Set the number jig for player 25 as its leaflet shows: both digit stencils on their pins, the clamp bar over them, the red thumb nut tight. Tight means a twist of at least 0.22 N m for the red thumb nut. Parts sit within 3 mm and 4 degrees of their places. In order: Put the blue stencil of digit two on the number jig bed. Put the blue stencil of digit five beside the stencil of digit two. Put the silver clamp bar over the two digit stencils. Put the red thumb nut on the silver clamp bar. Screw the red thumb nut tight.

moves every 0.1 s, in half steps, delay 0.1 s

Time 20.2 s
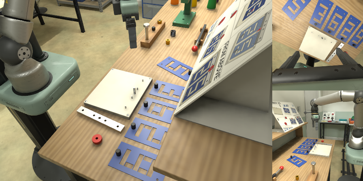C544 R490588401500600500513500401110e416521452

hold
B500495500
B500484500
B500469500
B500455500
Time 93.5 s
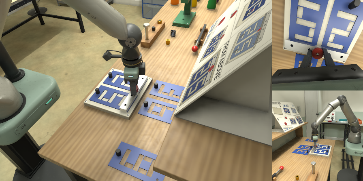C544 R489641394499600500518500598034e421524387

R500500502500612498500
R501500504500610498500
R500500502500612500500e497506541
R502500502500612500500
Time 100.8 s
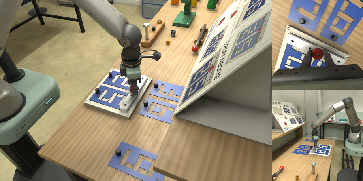C544 R489641394500600500512500401044e418530414

hold
R500500500
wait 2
R500500500500462500500
R500500500500422500500
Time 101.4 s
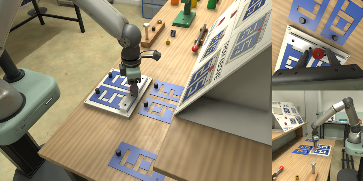C544 R489642394500600500516500401053e418530414

R500498498500404500500
R500500500500396500500
R500500500500392500500e503492469
R500500500500392500500
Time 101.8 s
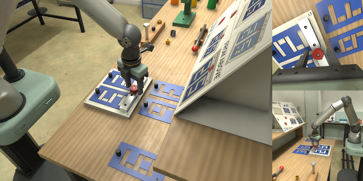C544 R489642394500600500585500448053e419527406

R500500500500392500500
R500498500500392500500
R500500500500392502500
R500500500500392502500
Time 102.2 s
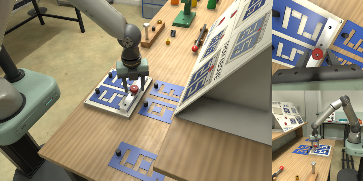C544 R489641394500600500596500528053e420525398

R500500500500392500500
R500500500500390500500
R500500500500392500500
R500500500500394500500
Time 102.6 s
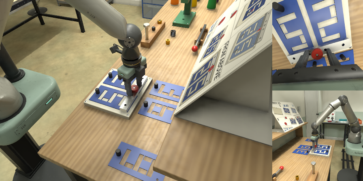C544 R489642394500600500543500590053e421524390

R500500500500400500500
R500500500500412500500
R500500500500448500500
hold
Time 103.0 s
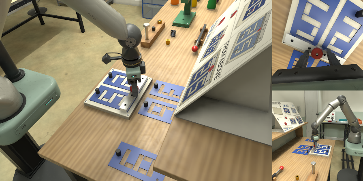C544 R489641394500600500485500599053e421524386

hold
R500500500500500500460
R500500500500500500460
R500500500500500500464
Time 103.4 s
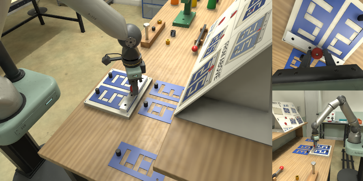C544 R489642394500600499482501598033e421524385

hold
R498500502502508500500
R498500502502538500500
R498500502500574502500
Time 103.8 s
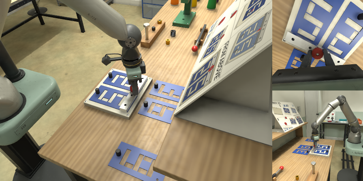C544 R489642394501600500494500600033e421524386

R500500502500596502500
R501500504500606500500
R499500504500612500500
R499500504500612500500
